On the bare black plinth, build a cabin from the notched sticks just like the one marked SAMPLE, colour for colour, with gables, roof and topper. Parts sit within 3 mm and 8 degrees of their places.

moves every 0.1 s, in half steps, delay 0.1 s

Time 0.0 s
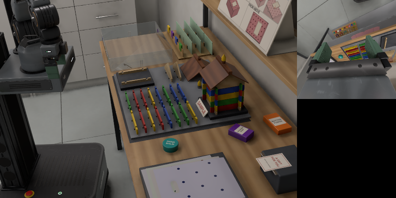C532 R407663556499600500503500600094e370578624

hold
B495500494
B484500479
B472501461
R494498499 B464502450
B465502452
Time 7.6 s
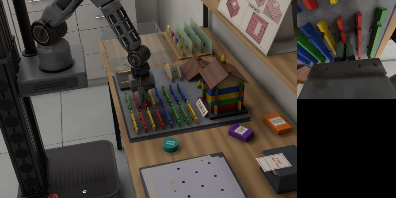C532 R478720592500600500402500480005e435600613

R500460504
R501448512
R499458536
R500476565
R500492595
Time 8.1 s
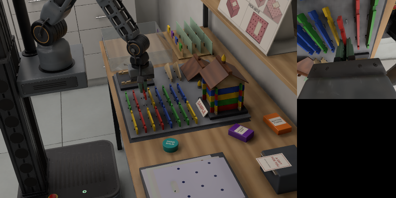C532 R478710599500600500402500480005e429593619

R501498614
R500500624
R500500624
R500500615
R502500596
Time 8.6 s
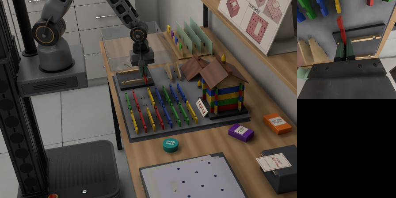C532 R478710631500600499402500480005e429591634

R500502564
R500504534
R501506512502500501500
R501506503
R501506498
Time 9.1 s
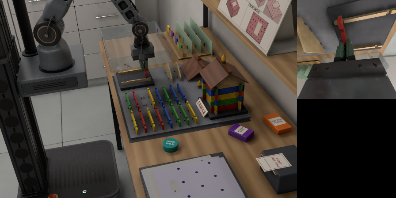C532 R479711640500600500402500480005e430591638

hold
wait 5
R500502500
R502506501
R502510501
R500510500
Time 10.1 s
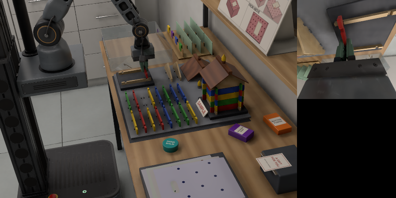C532 R479713640500600500402500480005e431592638

R501508498
R501508498
R500510500
R500510500
R500510500
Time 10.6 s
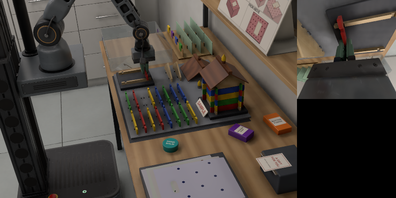C532 R479715640500600500402500480005e433594638

R500510500
R500508500
hold
R500502500
hold
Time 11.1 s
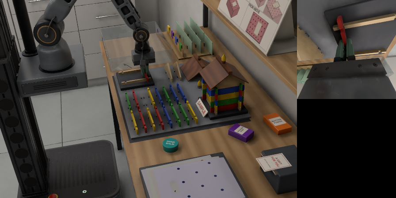C532 R479717640500600500402500480005e434595638

hold
R500502500500500500517
hold
hold
hold
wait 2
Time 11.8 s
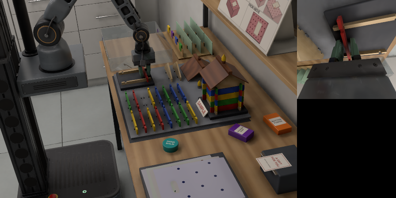C532 R479717640500600500402500480022e434595638

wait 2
R500490500
R498480499
R497466492
R497458480
R493470453
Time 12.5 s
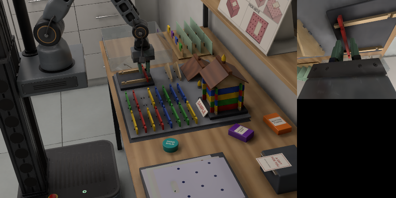C532 R478711638500600500402500480022e430591637

R488488424
R484498397
R481498382
R480500379
R482500380
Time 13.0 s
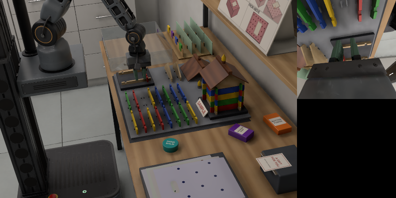C532 R474709611500600501402500480022e426590625

R482500389
R484502406
R489508440
R494512468
R499512488
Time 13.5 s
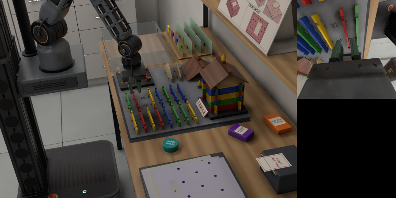C532 R470710590500600500402500480022e425592615

R501510498
R500506500
hold
R500502500
hold
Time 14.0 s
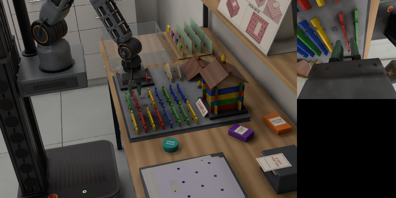C532 R470712590500600500402500480022e426593614

hold
hold
R500508500
R500518500
R502528501
R502532501
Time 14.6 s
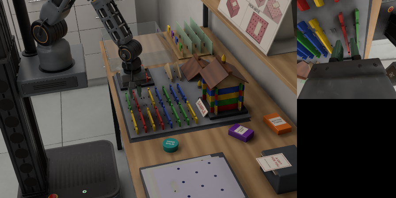C532 R470715590500600500402500480022e428595613

R500528500
R500524500500500500478
R500516500
hold
hold
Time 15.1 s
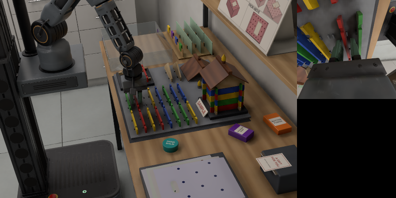C532 R470721590500600500402500480021e432598611

R500500500
hold
hold
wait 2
R500492500
R500480500
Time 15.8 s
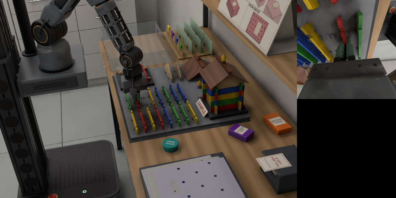C532 R470721590500600500402500480005e431598611

R498462504
R496450512
R489458535
R480476560
R470492586
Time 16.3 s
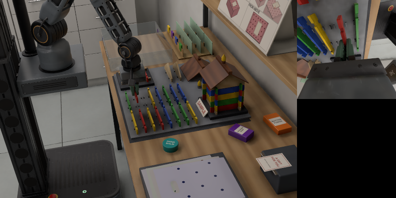C532 R469711595500600500402500480005e425591618

R465498606
R462500615
R461500617
R465500606
R469500588
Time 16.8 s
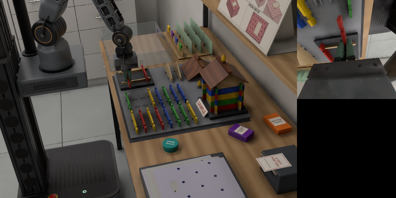C532 R459710624500600499402500480005e419585632

R480506560
R490510531
R496510512
R499508502
hold
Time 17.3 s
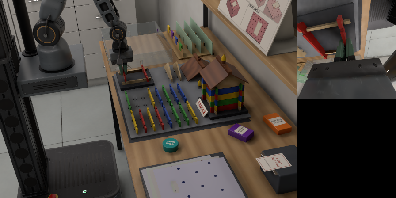C532 R456712635500600500402500480005e420585636

hold
hold
R500502500
hold
hold
hold
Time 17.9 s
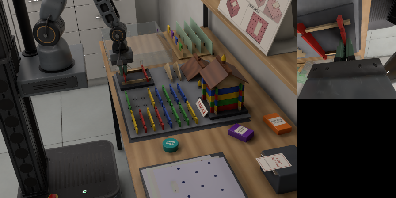C532 R456713635500600500402500480005e420585636

R502502501
R502506501
R501508503
R500510500
R500510500
R500510500
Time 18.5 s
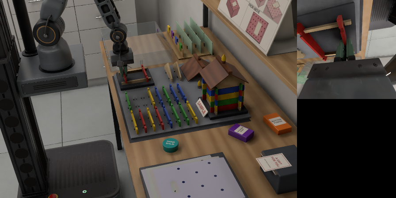C532 R456715635500600500402500480005e423587636

R500510500
R500510500
R500510500
R500508500
R500500500
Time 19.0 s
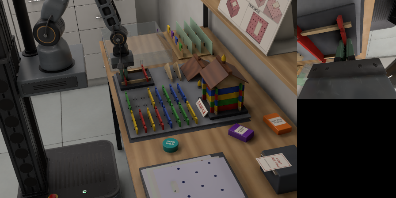C532 R456717635500600500402500480005e425588636

hold
hold
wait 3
R500500500500500500517
hold
hold
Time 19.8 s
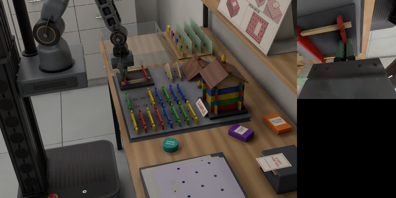C532 R456717635500600500402500480007e425588636

hold
hold
hold
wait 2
R500490500
R501480498
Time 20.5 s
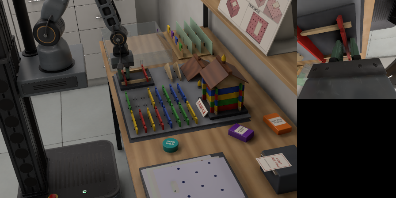C532 R456717635500600500402500480022e424587636

R508466489
R518462475
R537472452
R553488429
R565498412
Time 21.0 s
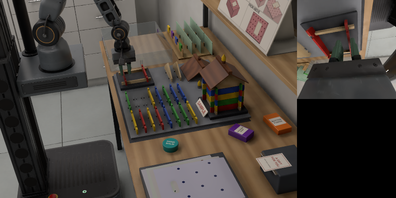C532 R461709627500600500402500480022e421586631

R568500405
R571500404
R570502406
R564502414
R553502426
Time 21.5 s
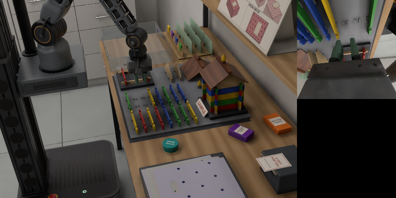C532 R479709602500600500402500480022e430594619

R534506452
R519510476
R507510490
R502508496
R500506500
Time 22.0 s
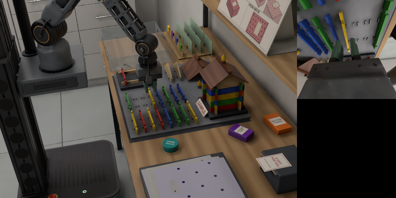C532 R486711593500600500402500480022e434598616

R501504503
hold
hold
hold
R500510500
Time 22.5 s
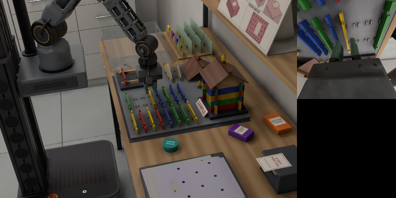C532 R486712593500600500402500480022e434598616

R499520502
R499528502
R502532501
R502532501
R500526500500500500478
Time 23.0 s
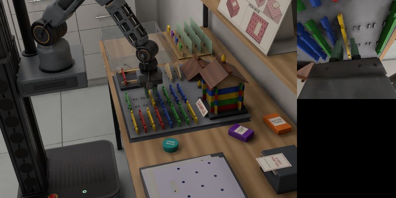C532 R486719594500600500402500480022e438602614

R498516499
R500506500
R500502500
hold
hold
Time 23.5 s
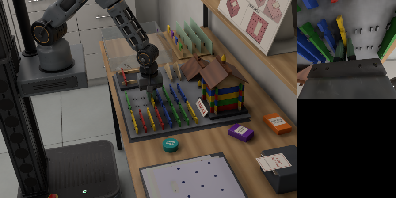C532 R486721594500600500402500480006e439603614

hold
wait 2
R500492500
R500480500
R498458504500502500500
R497442510500506500500
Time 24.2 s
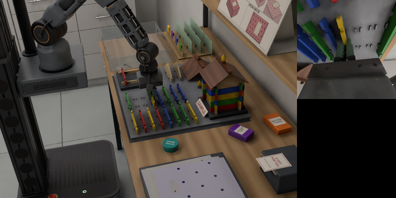C532 R486717594500600500402500480005e436601615

R490444527500520500500
R480460546500538500500
R474478567500556500500
R468492583502568501500
R465500592502574501500
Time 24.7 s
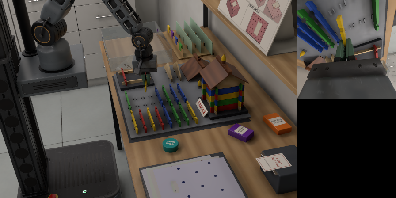C532 R480707608500600500402500520005e429592624

R464500594502576501500
R464500594503576499500
R465500592503576499500
R463500591502576501500
R463500591502576501500
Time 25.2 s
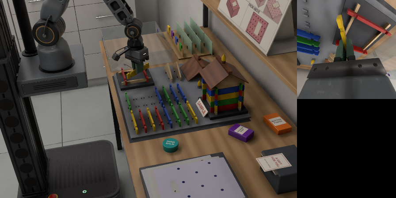C532 R471707633500600500439500579005e423587635

R468500583502568501500
R473502569502558501500
R483506545502538501500
R491510525502520501500
R499510511500508500500
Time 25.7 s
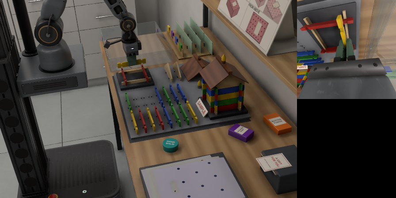C532 R465708649500600500479500598005e421586642

R501506503
R500504500
hold
hold
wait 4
R503504499
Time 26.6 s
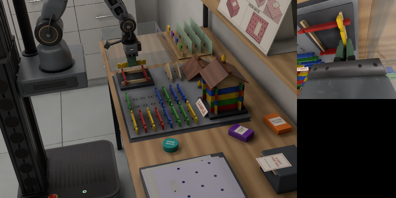C532 R465710649500600500479500598005e422586643

R504508497
R503510499500502500500
R503508499
R500508500
R500510500
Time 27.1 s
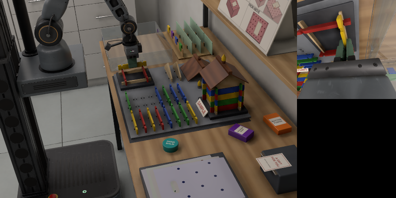C532 R465712649500600500480500598005e424588643

R500510500
R500510500
R500508500
R500506500
hold
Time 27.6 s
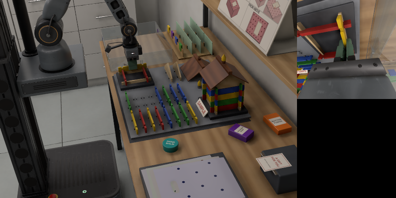C532 R465714649500600500480500598005e426589643

R500502500
hold
hold
R500502500501500498517
hold
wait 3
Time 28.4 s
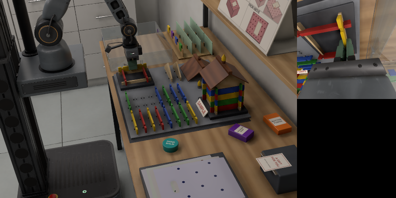C532 R465714649500600500480500598007e426589643

hold
hold
hold
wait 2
R500490500
R500480500
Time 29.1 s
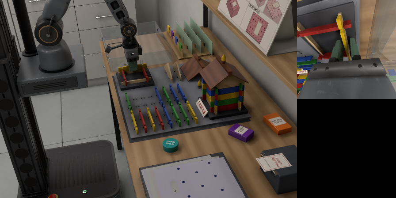C532 R465714649500600500480500598022e426589643

R500466496500498500500
R502458488500494500500
R509468462500482500500
R517488434499468502500
R524498402499454502500
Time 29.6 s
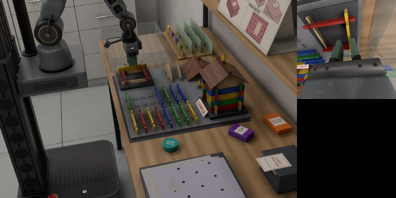C532 R466706643500600500471500596022e420585639

R528500379500442500500
R529500368498436499500
R530500366498434499500
R530500366498434499500
R531500365498434499500
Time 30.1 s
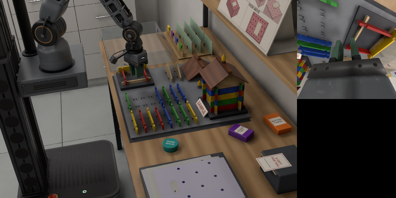C532 R474706611500600501425499566022e424589623

R531500367497436501500
R532500366497434501500
R531500365498434499500
R529502368498436499500
R527510381498442499500
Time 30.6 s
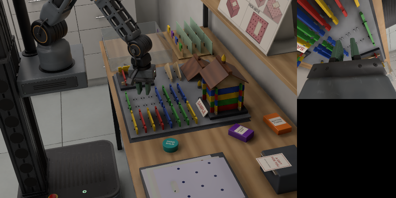C532 R481706575500600501401500512022e430599606

R523520401498452499500
R517522434496468498500
R510520464498482499500
R505516487
R502512496
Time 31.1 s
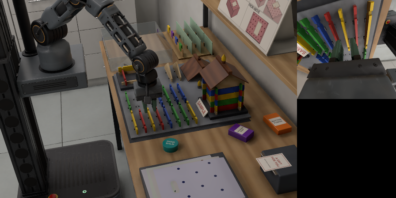C532 R485710556500600501402500479022e433608597

R500506500
hold
R500502500
hold
hold
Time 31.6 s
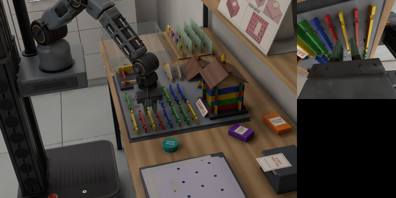C532 R485712556500600501402500480022e434609597

hold
R502508501
R502518501
R500528500
R499534502
R500532500
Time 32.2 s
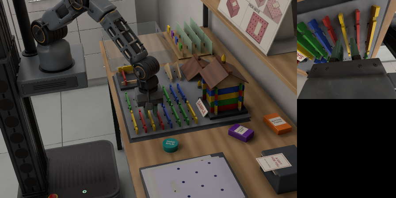C532 R485717556500600501402500480022e435612596

R500526500498500499478
R500514500
R499508502
hold
hold
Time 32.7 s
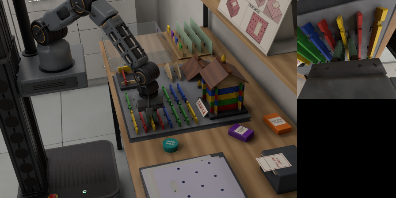C532 R485721556500600500402500480006e436614595

hold
hold
hold
R500492500
R500480500
R499458502500502500500
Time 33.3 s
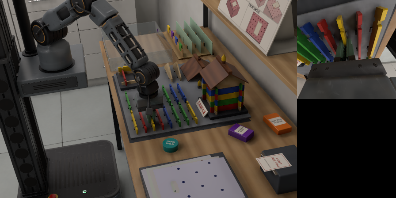C532 R485720556500600500402500480005e436613596

R498440508500506500500
R494444529502518501500
R489460551502532501500
R483478575500546500500
R479492591500558500500
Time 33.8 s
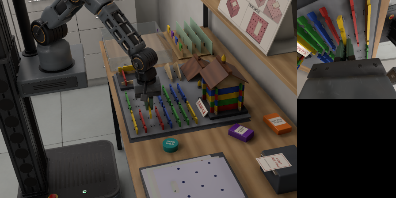C532 R484708564500600500400500498005e431601604

R478500597502562501500
R477500599502564501500
R476500601502566501500
R476500601502566501500
R476500598502564501500
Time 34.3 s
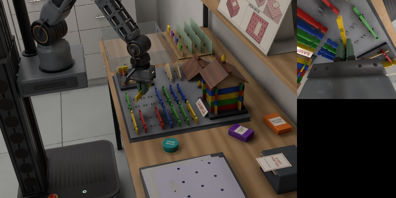C532 R478707590500600499416500554005e427593617

R476500598502564501500
R477500599503564499500
R477502599503564499500
R480500589502558501500
R483500575502548501500
